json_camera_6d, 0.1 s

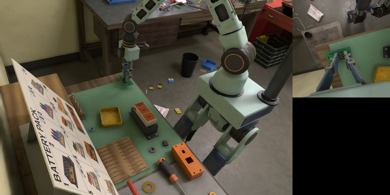R -98 -107 1203, -12 73 67, 51 62 -59, 21. Base. Camera 795, 11 -74 -67
{"arm": {"position": [-0.098, -0.107, 1.203], "rotation": [0.853, -0.268, 0.447, 0.508, 0.624, -0.594], "gripper": 0.021}, "base": [0.000, 0.000, 0.000]}

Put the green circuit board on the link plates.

{"arm": {"position": [-0.084, -0.103, 1.161], "rotation": [0.853, -0.270, 0.446, 0.508, 0.622, -0.596], "gripper": 0.012}, "base": [0.000, 0.000, 0.000]}
